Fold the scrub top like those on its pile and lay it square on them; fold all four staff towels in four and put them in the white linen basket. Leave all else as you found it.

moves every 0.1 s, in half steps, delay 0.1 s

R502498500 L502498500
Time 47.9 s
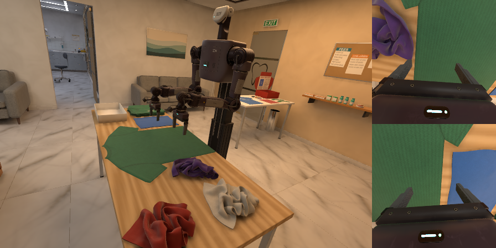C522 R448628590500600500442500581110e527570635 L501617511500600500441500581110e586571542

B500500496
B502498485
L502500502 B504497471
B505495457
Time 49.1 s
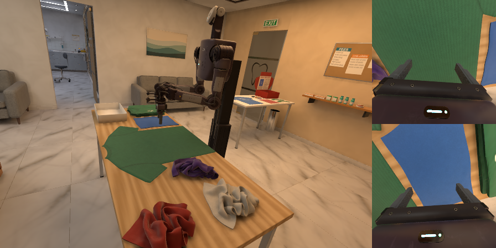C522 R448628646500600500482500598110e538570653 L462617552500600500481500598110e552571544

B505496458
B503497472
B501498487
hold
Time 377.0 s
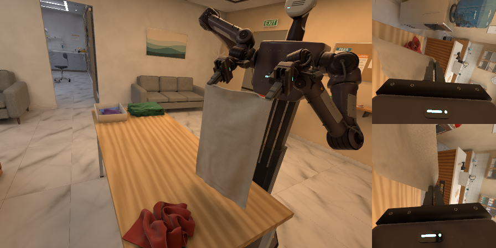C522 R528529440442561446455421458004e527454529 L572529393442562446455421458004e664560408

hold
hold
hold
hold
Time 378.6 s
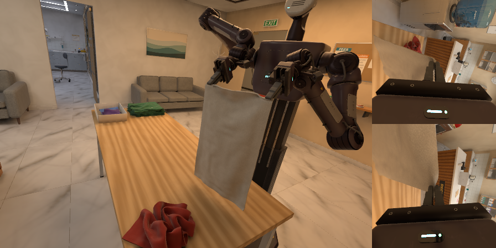C522 R528529440442561446455421458004e527454529 L572529393442562446455421458004e664560408

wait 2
B500498500
B500493498
B499487496
B498480495
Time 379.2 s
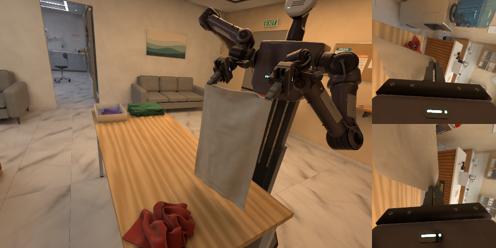C522 R528529441442561446455421458004e527453530 L572529394442562447455421458004e663560409

B498473494
B498466492
B498461490
B497456489
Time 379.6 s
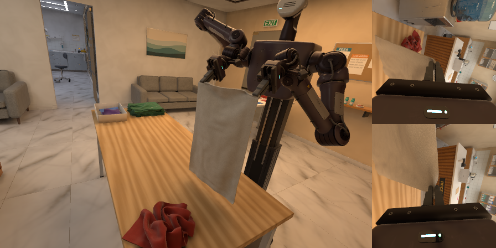C522 R520529452441561447455421459004e520454541 L562529404441561448454421459004e654560417

B497452488
B496448487
B496445486
B496442485
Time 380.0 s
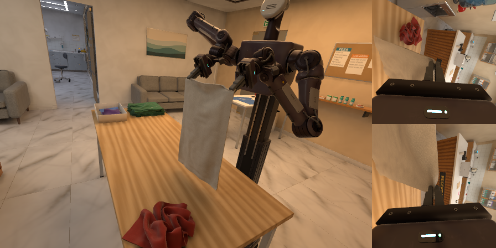C522 R505529473439561450453421461004e509453561 L546529423439562450453421461004e639560433

B496439484
B495438484
B495437484
B495437484
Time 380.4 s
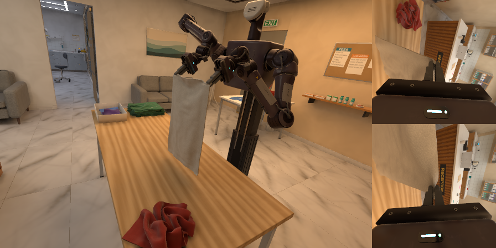C522 R484529504437561453451421463004e492453596 L523529452437562453451421463004e614560460

B496438484
B496440485
B496442485
B496444486
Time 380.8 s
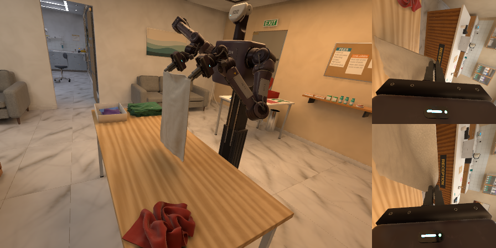C522 R468529533434561456449421466004e480453624 L504529480435561456449421466004e595560482

B496448487
B496452488
B497457489
R506496495500502500500 B498462490
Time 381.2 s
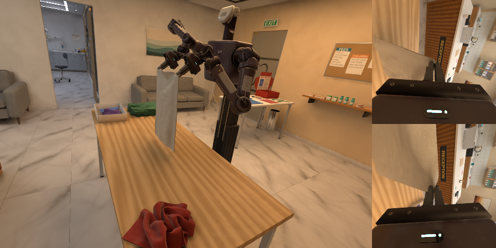C522 R455529558433561458448421468004e471453646 L489529503433561459448421468004e581560501

B498468492
B498474494
R506498497 B499480495
B499486496
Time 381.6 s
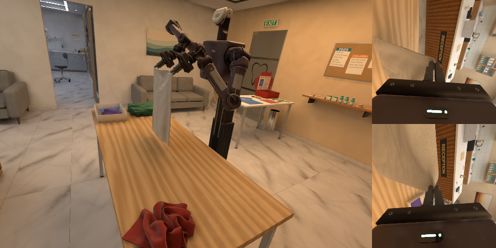C522 R448529572432562460447421469004e467453658 L480529517432561460447421469004e574561511

B499493498
hold
hold
hold
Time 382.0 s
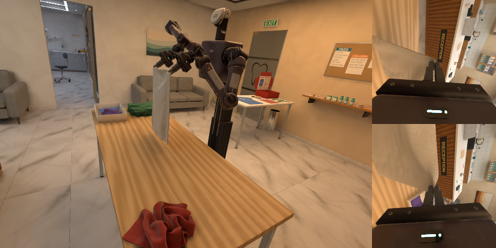C522 R447529575432561461447421469004e466453661 L479529520432561461447421469004e573560513

hold
hold
hold
hold
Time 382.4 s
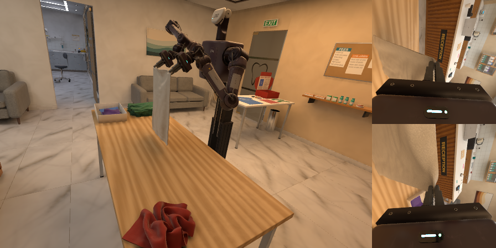C522 R447529574431562461447421469004e466453661 L479529519432561461447421469004e573560513

hold
hold
hold
hold
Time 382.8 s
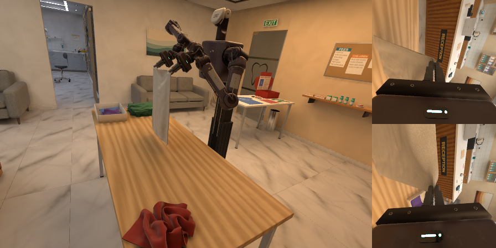C522 R447529575431561461447421469004e466453661 L479529519432561461447421469004e573560513

hold
hold
hold
hold
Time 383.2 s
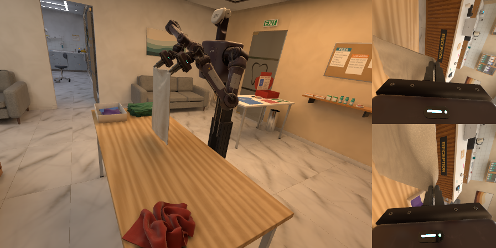C522 R447529575431561461447421469004e466453661 L479529519432561461447421469004e573560513

hold
hold
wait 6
Le499494490
Le499480468
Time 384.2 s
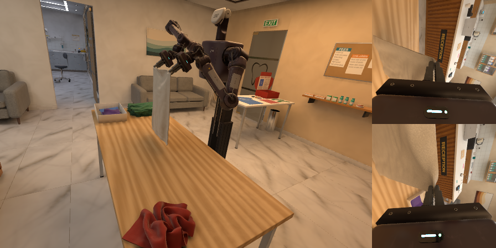C522 R447529575431561461447421469004e466453661 L479529519432561461447421469004e573560512

Le498468454
Le496464450
Le494462454
Le492460457
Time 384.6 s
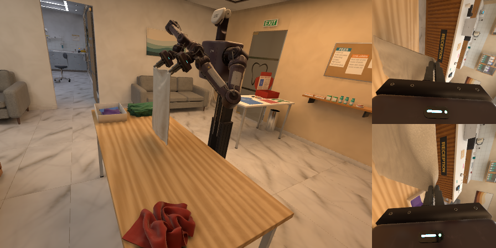C522 R447529575431561461447421469004e466453661 L479529519432561461447421469004e572552501

Le488458459
Le487456463
Le485454465
R508502503 L506502503e489456469
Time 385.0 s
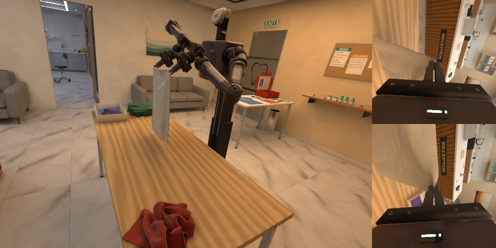C522 R447529575431561461447421469004e466453661 L479529519431561461447421469004e570542492

R525510508 L525510510e512470475
R539518513e507482471 L540518517e528472475
R535522509e513476469 L535520515e515442465
R522522504500500500500e508486473 L523520510e484412457
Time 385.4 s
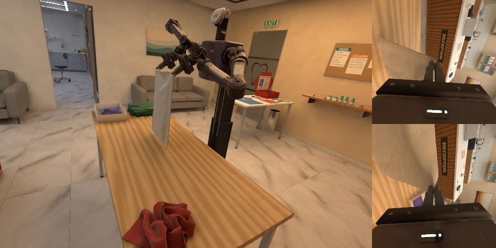C522 R453533576431561461447421469004e468450656 L485533521431561461447421469004e573531485

R508526499e494502480 L508526499500500498500e473424470
R487536493500500498500e482520483 L487536491e486486497
R469542487500500498500e471536491 L471542487e496544520
R458544480500500498500e466548499 L460546481500500498500e499578538
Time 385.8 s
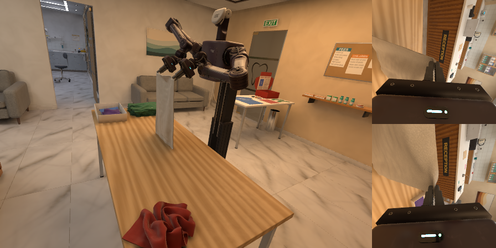C522 R451540574432562461446422469004e465453651 L483540519432562461446422469004e571526483

R458544478500500498500 L456544478500500498500e499596554
R462544477 L460544479500500498500e502604570
R466542479500500498500 L464542481500500498500e504608588
R466540479 L466540481e506612612
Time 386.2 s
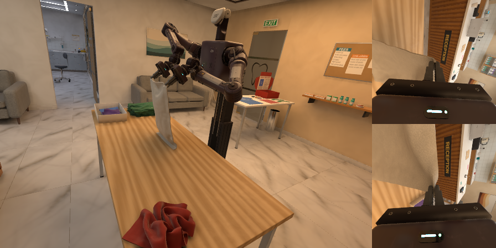C522 R441550569433564461445423468004e460461650 L473550514433564461445423468004e571547497

R464540479502500498500e480544500 L466542481500500498500e508606634
R464542479e476556504 L464542479500500498500e503590644
R462544479500500498500e478556504 L462542479500500498500e495566643
R462542479500500498500e486542495 L462542479500500498500
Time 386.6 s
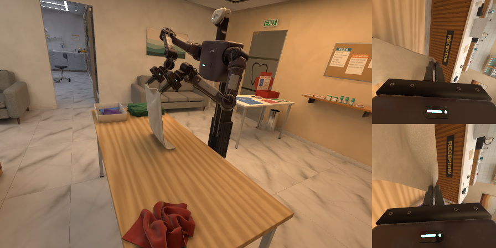C522 R434559564434565462444424467004e457469650 L466559509435565462444424467004e572563518

R464542479500500496500e489536491 L464542479
R466542477e488546495 L464542479500500500500
R468542477500500498500e489544489 L464540479502500498500
R466542477502500498500 L462540479
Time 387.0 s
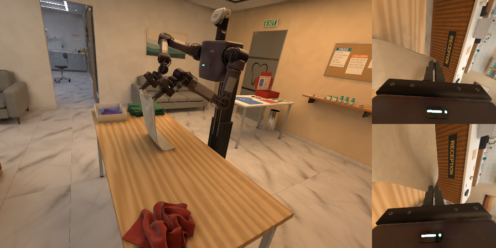C522 R424570559436567463442425466004e453481648 L457570504436567462442426466004e568569543

R464542475502500498500 L460540477500502500500
R464542475500500498500e494540478 L462542477502502498500
R466542477500500496500e495548486 L462540479
R464542479 L462540479
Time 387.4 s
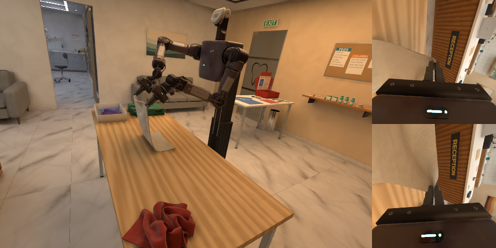C522 R415580554437569463441427465004e452489643 L447580498437569463441427465004e561568549

R464544479502500498500 L464542479500500498500e467490489
R466544477502500498500 L464542477502500498500e468488475
R466542475502500496500 L464544475502500498500e466486475
R464542477 L464544475502502498500e465484471
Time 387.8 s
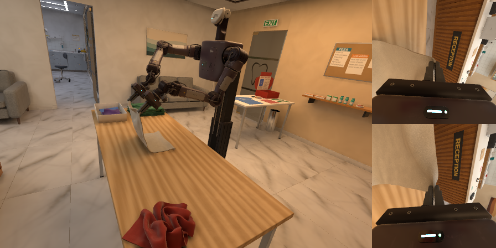C522 R406590549439570464439429464004e453495636 L438590494439570464440429464004e555566546

R464544479500500498500 L464542477502502498500e461480471
R464544477500500498500e511550461 L464542477502500498500e456476476
R470536481e511552471 L471536485502500498500
R485518493500502498500e508534481 L487518491
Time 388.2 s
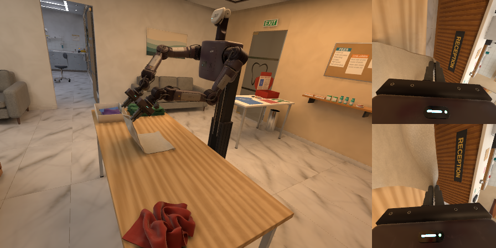C522 R398600544440571465438430464004e454505629 L430600489440572465438430464004e548562542

Re503512494
R506494503500500500500
hold
hold
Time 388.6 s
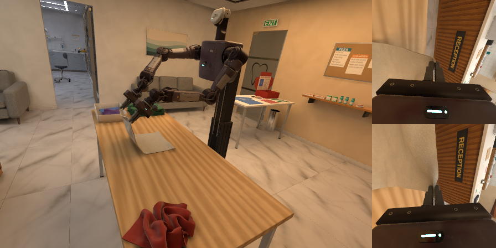C522 R398600544440572465438430464004e454505629 L430600488440572465438430464004e547562542

hold
L500500498
L500498498
hold
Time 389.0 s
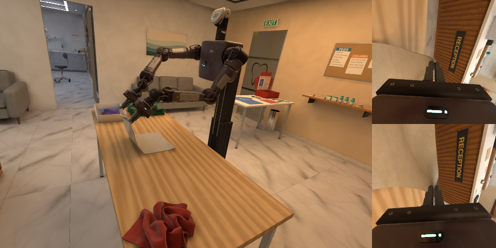C522 R397600543440572465438430464004e455505629 L430601488440572465438430464004e547561542

hold
L504498502500500498500
hold
hold
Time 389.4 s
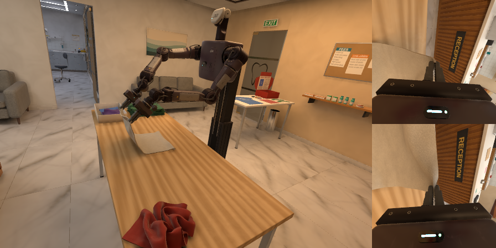C522 R398600544440572465438430464004e455505629 L430600488440572465438431464004e547561541

hold
hold
hold
hold
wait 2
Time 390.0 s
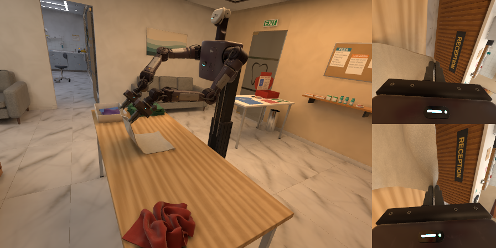C522 R398600544440572465438430464004e455505629 L430600488440572465438431464004e547561541

R521476512 L523474514500500502500
R542452524500500502500 L542450524498500502500
R553438531498500504500 L553440529498500502500
R553438531 L553440531498500502500
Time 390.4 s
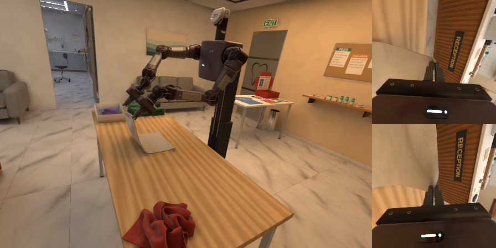C522 R405592548439570464439429464004e452500637 L436592492439571464439429464004e554565544

R549442530498500502500 L551442530498500502500
R546444526498500502500e495468533 L548444526498500502500
R548444524498500502500e501466530 L548444524498500502500
R548442526498502502500 L548442526496500502500
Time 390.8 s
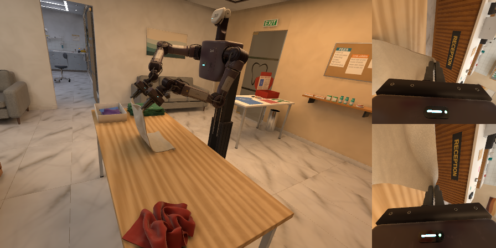C522 R415580554438569463441427465004e452492646 L447580498437569463441427465004e563568544

R551442530498502504500 L551442528496500502500
R551440530 L553440527498500504500
R551438530498500502500 L553438527
R551436530498500502500e504474522 L553436529498500502500
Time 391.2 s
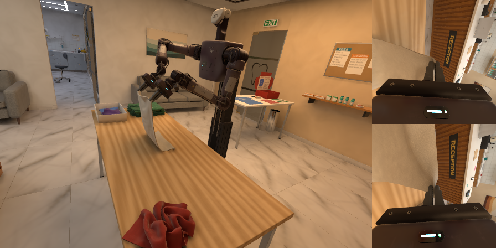C522 R426567560436567462442426466004e452487654 L458567505436567463443426466004e571569535

R553436529498502504500e505472514 L553434529496500502500
R555434529498502504500e507468511 L553432527496500502500
R555436529 L553434527498500502500
R551438528500502502500 L553436527498500502500e511434397
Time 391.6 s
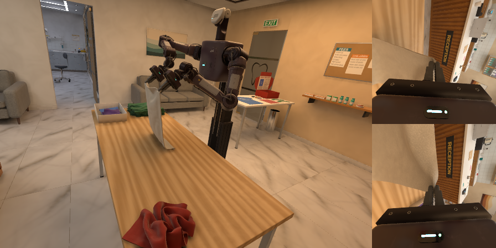C522 R437553567435565461444424467004e454480658 L469553511434565462444424467004e574558508

R549442528498502504500e511450493 L551440528498500502500e511438421
R546448526e519430488 L546446526498500504500e505444441
R542454524498500502500e525430488 L540452525
R536460521e526440494 L536458521
